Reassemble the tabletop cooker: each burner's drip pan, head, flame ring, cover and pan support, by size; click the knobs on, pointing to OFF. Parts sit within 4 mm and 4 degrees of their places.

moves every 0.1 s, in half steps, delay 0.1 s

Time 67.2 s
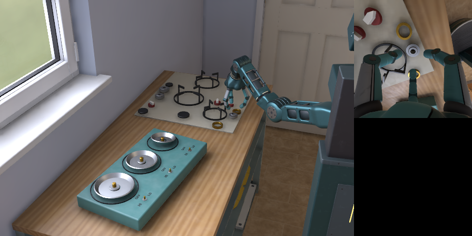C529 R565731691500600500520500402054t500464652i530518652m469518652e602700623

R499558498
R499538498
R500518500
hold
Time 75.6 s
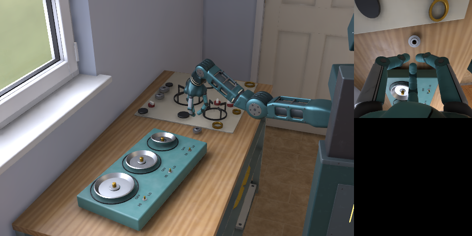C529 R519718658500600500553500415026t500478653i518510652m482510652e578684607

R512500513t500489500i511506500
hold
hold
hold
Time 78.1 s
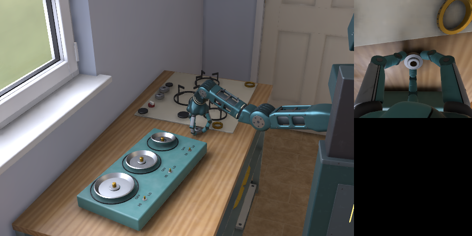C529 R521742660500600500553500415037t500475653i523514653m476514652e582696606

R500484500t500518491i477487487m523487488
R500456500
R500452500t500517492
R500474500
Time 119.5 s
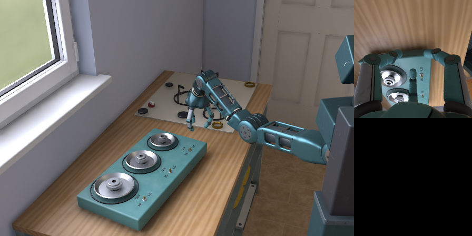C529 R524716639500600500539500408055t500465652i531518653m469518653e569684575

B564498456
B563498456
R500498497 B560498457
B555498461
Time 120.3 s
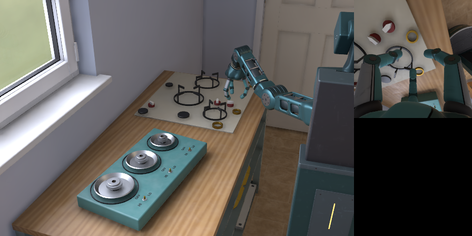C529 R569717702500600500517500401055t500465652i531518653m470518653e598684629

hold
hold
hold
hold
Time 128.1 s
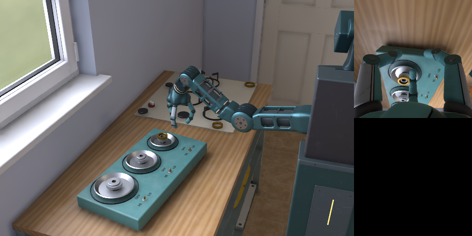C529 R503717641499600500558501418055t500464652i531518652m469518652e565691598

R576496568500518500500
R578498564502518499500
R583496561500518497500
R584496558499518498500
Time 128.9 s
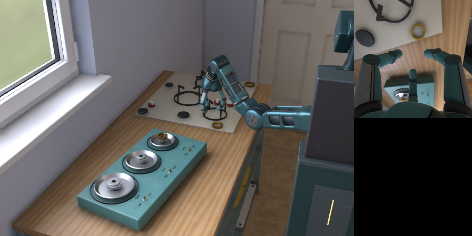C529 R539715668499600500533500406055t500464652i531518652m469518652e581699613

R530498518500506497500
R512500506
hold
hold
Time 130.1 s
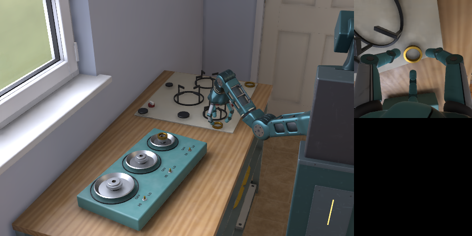C529 R545738671500600500529500404063t500460652i534520652m466520652e587712610

R500516500
hold
hold
Rt500505500i496498500m505497500
Rt500510500i491495500m510494500
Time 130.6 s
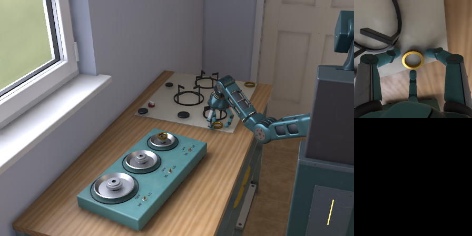C529 R545741671500600500529500404063t500461652i534520652m466520652e588713609

Rt500511500i490494500m510494500
Rt500511500i490494500m510494500
R500502500t500500501i496498500m502499499
Rt500505498i493496497m510494496
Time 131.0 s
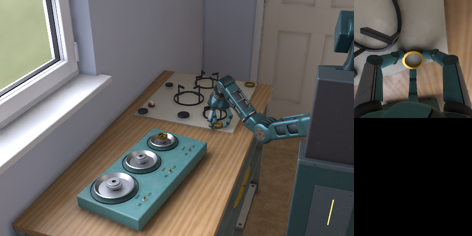C529 R545741671500600500530500404047t500470653i528516653m472516654e588713609

Rt500512495i485491493m518490492
Rt500517493i480488491m523487489
R501486502
R501460502500502500500t500515494
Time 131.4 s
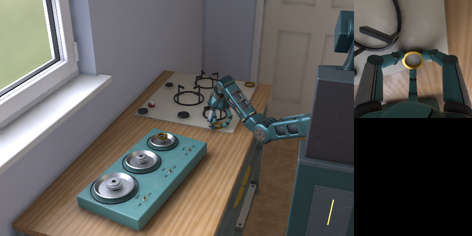C529 R544741671500600500530500405044t500471652i527515652m473516653e588712609

R483448490500498500500i480489491
R451456466500490500500
R428468451500484500500
R420472447500482500500
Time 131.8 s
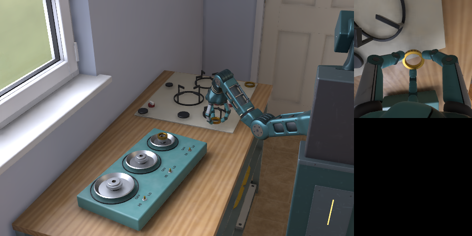C529 R538731666500600500534500406044t500471652i527515652m473516652e581707608

R421472446500482500500
R421472446500484500500
R421472446498484501500
R419472445498482501500
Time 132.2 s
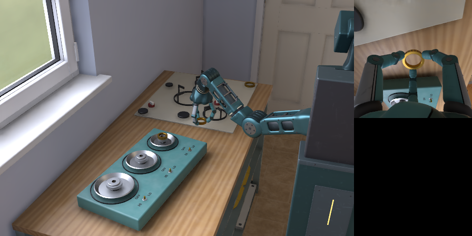C529 R520726655501600500546500411044t500471652i527515652m473516652e571699602

R419472445501482502500
R421472446501484502500
R423472447500484500500
R424472449500484500500
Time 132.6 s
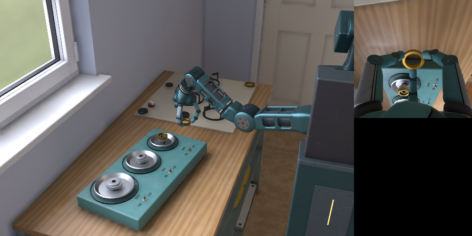C529 R502720643500600500557500418044t500471652i527515652m473516652e562687596

R436476455500486503500
R455484468500490503500
R476490483501494502500
R490494493
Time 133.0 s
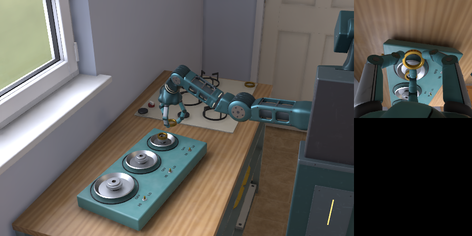C529 R490715634500600500565500424044t500471652i527515652m473516652e558675592

R497498500
hold
hold
B500500504
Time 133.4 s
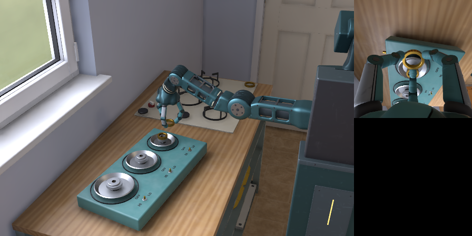C529 R489715634500600500565500424044t500471652i527515652m473516652e558675592

B502500516
B504500533
R499500498 B505500549
R498500497 B505500560
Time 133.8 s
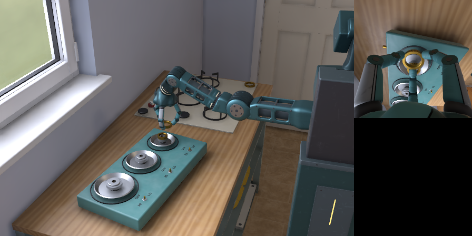C529 R483715625500600500570500429044t500471652i527515652m473516652e553675587

R499498496500498500500 B506500565
R500498497 B507500566
B506500562
B505500553
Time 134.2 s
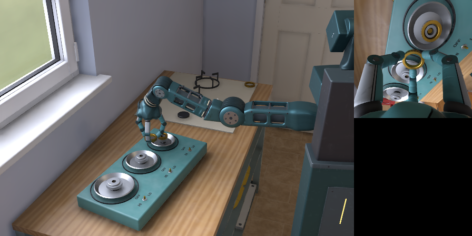C529 R468715597500600500583500445044t500471652i527515652m473516652e545675574

Ri480490491 B504500539
R501498502i480490491m522488490 B503500523
Ri480490491m522488490
R502498506i480490491m522488490
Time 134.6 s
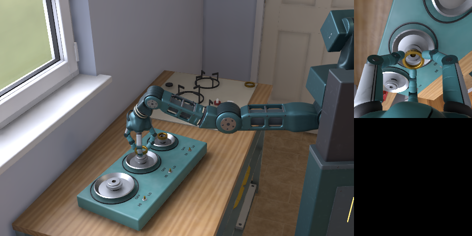C529 R463715582500600500589500454044t500471652i527515652m473516652e542675568

Ri480490491m522488490
R500500500500502500500i480490491m522488490
Ri479490491m522488491
Ri479490491m522488491
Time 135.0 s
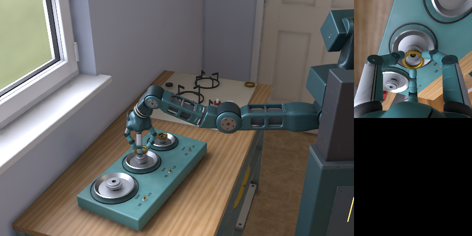C529 R463715583500600500588500452044t500471652i527515652m473516652e543674568

Ri479490491m522488490
Ri479490491m522488490
Ri479490491m522488490
Ri479490491m522488490
R500504500i479490491m522488490
R499518498i479490491m522488490
R500530497i479490491m522488490
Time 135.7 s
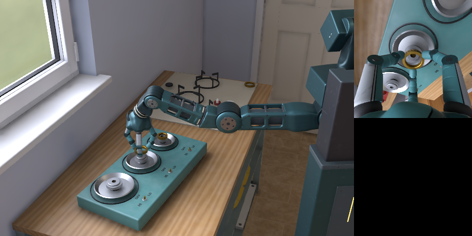C529 R463716583500600500588500452044t500471652i527515652m473516653e543675568

R500530497i479490491m522488490
R500522500i479490491m522488490
Ri479490491m522488491
Ri479490491m522488490
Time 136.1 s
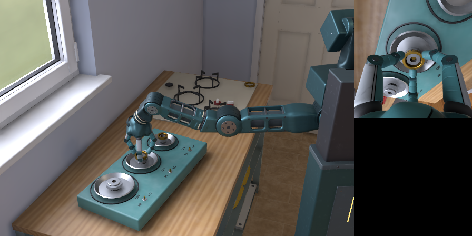C529 R463721583500600500588500452044t500471652i527515652m473516653e543678568

R500502500i479490491m522488490
R500502500i479490491m522488490
Rt500509497i487494495m514493495
Rt500502499i498499499m502499499
R500500500t500499500i501500500m499500500
Rt500499500i501501500m499501500
R500494500t500498500i501501500m499501500
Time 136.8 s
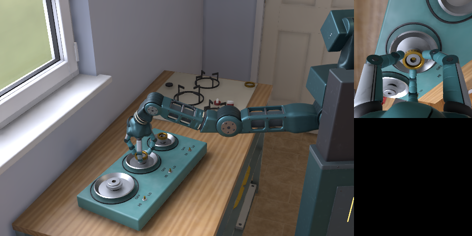C529 R463721583500600500588500452048t500469652i528516652m471516653e543678568

R500482500t500498500i502501500m498501500
R505476514500502500500t500492500i506504500m494503500
R521482546500508500500i505503500
R533492577500514500500
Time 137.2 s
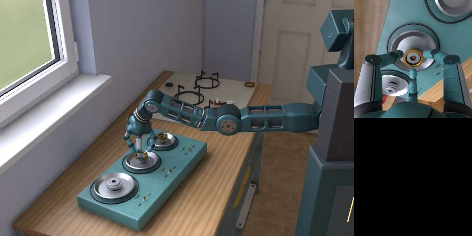C529 R464718585500600500587500451057t500464652i532518652m468519653e543679571

R537496589500516500500
R537496589500516500500
R539496588500516500500
R539496588500516500500
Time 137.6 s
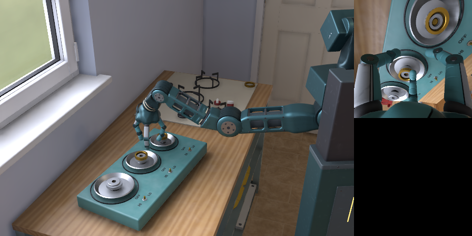C529 R472717604499600500581501441063t500461652i534520652m465520653e547686581

R537496589500516500500
R539498588500514497500
R539496588500514497500
R537494589500516500500
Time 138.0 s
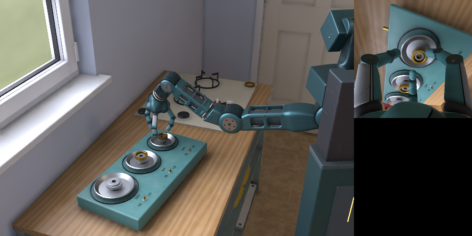C529 R481716624500600500573500432063t500461652i534520652m465520653e550686592

R537494586500516500500
R533496577500514500500
R522498555500510500500
R513498532502506499500
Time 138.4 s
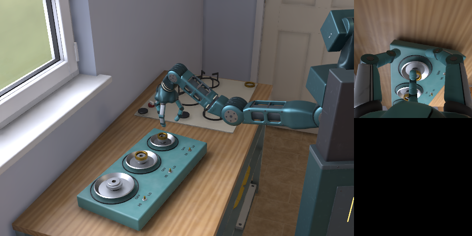C529 R489715642500600499565500424063t500461652i534520652m465520653e554684600

R507498513
hold
R500500500
hold
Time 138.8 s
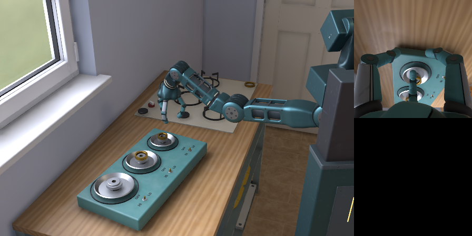C529 R490715644500600500564500423063t500461652i534520652m465520653e554683601

B498500497
B491500485
B479501467
R503496498 B469501451
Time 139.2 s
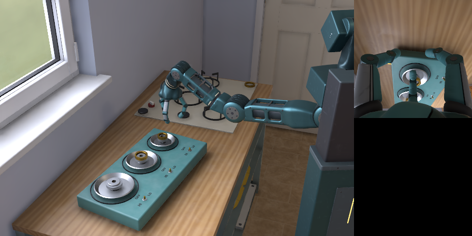C529 R495716647501600500560499420063t500461652i534520652m465520653e557683600

R505496496501500502500 B462502441
R502498499 B460502437
B463502442
B470502453
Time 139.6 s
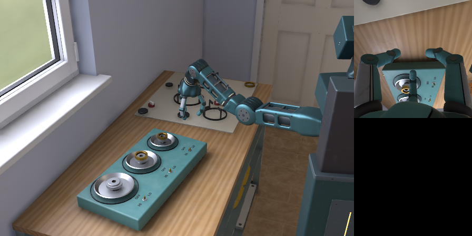C529 R516715652500600500545500411063t500461652i534520652m465520653e569684596

B479501468
R498502501 B492500487
R497502500 B503500498
B513500499
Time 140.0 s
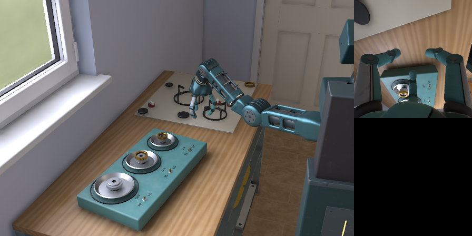C529 R523715653500600501539501408063t500461652i534520652m465520653e572684594

B522500495
B530500492
B538500489
B545500486
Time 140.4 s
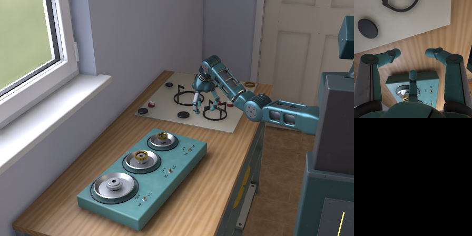C529 R529715668500600501537500407063t500461652i534520652m465520653e577684608

B551500484
B557499482
B562499480
B565499480
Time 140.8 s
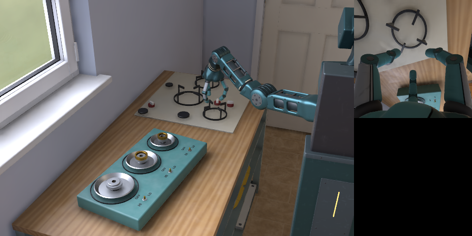C529 R544715697500600500532500405063t500461652i534520652m465520653e588684634

R501500502 B568499480
B569499479
B569499479
B568499479
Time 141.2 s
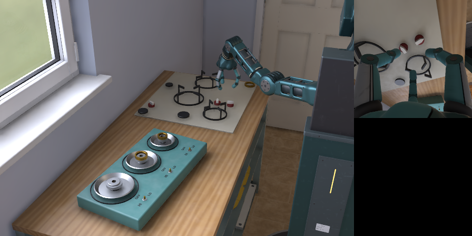C529 R563715732500600500526500404063t500461652i534520652m465520653e604684666

B565499479
B561499481
B558499482
B552499484
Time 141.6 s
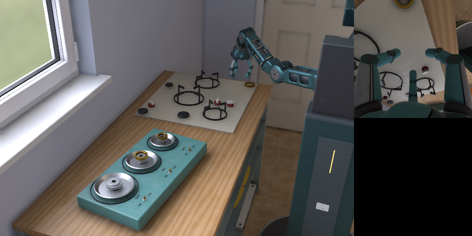C529 R583715762500600500521500402063t500461652i534520652m465520653e620684693

R499500498 B545499486
B538499490
B531500492
B522500495
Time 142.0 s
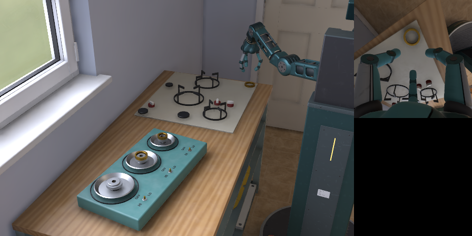C529 R596715780500600500517500401063t500461652i534520652m465520653e630684710

B513500496
hold
hold
hold
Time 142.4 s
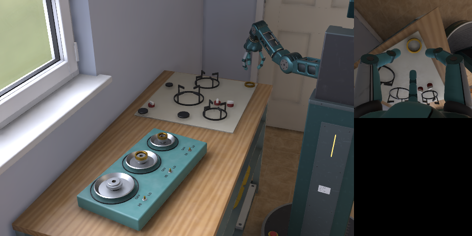C529 R599715783500600500516500401063t500461652i534520652m465520653e633684714

hold
hold
R502522499t500496500i503502500m497501499
R500544497i504502500
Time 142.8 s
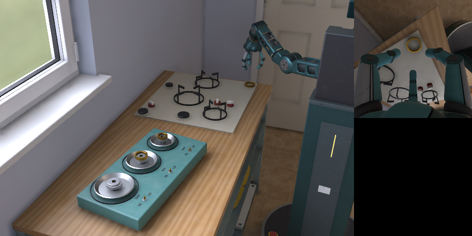C529 R599717783500600500516500401064t500460652i535520652m465520653e633685713

R499572496m497502500
R499588496
R500582497t500499500
R502564499
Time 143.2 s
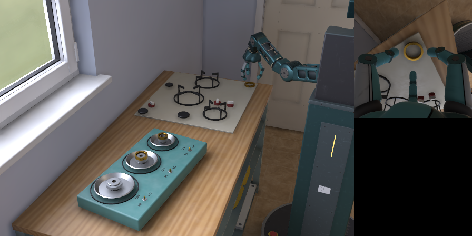C529 R599734782500600500516500401071t500457652i538522652m462522653e634695711

R502544499
R502530499
R500514500
hold
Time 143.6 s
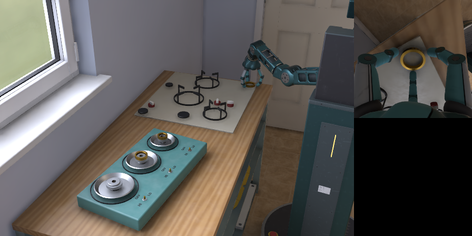C529 R599741782500600500516500401071t500456652i538522652m462522652e635698710

hold
Rt500505500i496497500m505497500
Rt500511500i491495500m510494500
Rt500511500i490494500m510494500
Rt500511500i490494500m510494500
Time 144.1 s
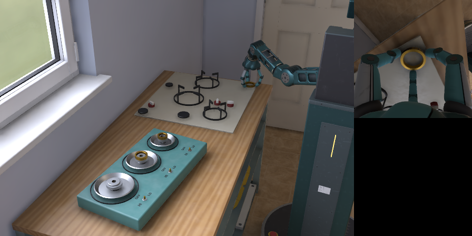C529 R599741782500600500516500401056t500465652i533519653m468518653e635698710

Rt500500501i499499500m501499500
R498504501t500505498i491495497m508495497
R498490501t500506497i490494496m510494496
R498462501t500510497i486492496m513493496
R484436494501494502500t500510497m513493496
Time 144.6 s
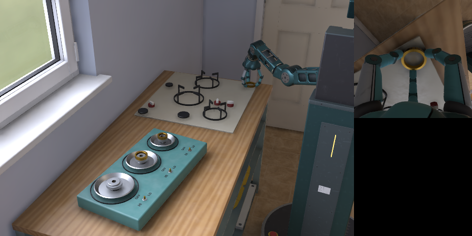C529 R599739782500600500516500401053t500467652i532518652m470517652e634697710

R459428478500486500500t500511497i486492496m514492496
R439426467500480500500t500512497i484491495m515491495
R433428465500478500500t500513496i483490494m516491494
R443438472500480500500t500513496i482490494m518490494
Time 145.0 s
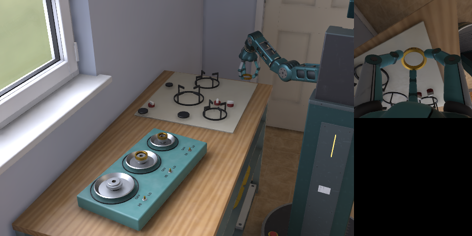C529 R589724777500600500527501404052t500468652i531518652m470517652e628688709

R462456481500486500500t500514495i481489493m519489493
R477474489
R491488494498498501500t500516495i479488492m521488492
R499498498t500517494i478487491m522488491
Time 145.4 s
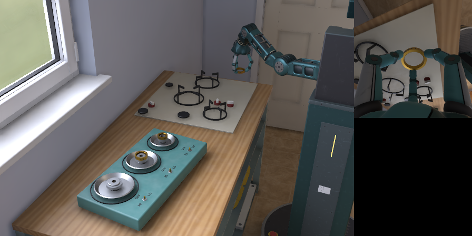C529 R581715774500600500535500406052t500468652i531518652m470517652e624683708

hold
hold
hold
hold
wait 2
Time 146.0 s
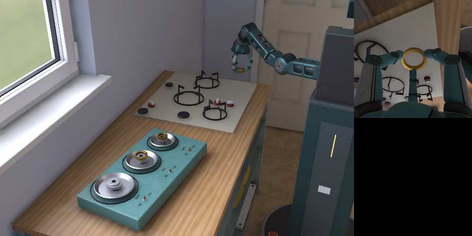C529 R581715774499600500536500407052t500468652i531518652m470517652e625683709

B498500500
B494500502
B487500506
B479500510
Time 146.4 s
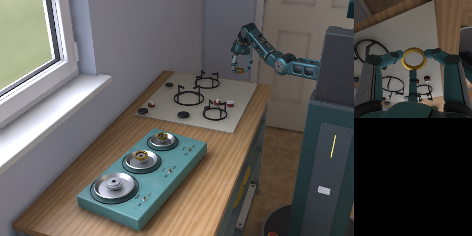C529 R579715771499600500536500407052t500468652i531518652m470517652e623683706

R499496496502500499500 B472500513
B465499516
B459499519
B454499519
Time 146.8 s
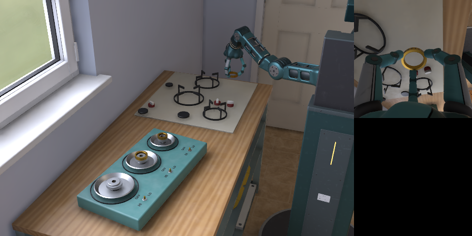C529 R566715753500600500541500409052t500468652i531518652m470517652e612683690

B449499521
R499498498 B443499524
R498498497 B439499525
B436498527
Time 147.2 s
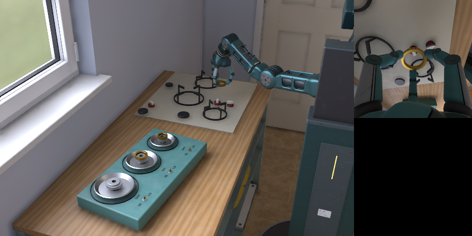C529 R546715723500600500547500412052t500468652i531518652m470517652e597683664

B433498529
B431498529
B430498529
B430498530
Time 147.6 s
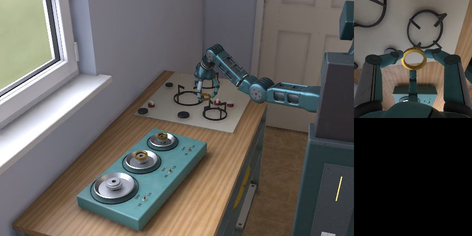C529 R525715684500600500555500416052t500468652i531518652m470517652e581683630

B429498530
B429498529
B431498528
B434498528
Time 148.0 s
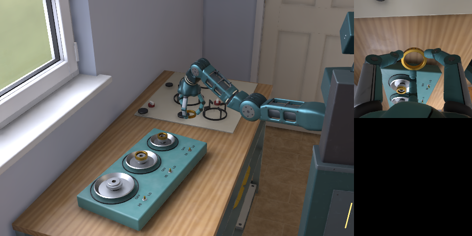C529 R507715642500600500562500422052t500468652i531518652m470517652e568683594

B437498527
B441498524
B445499522
B449499520
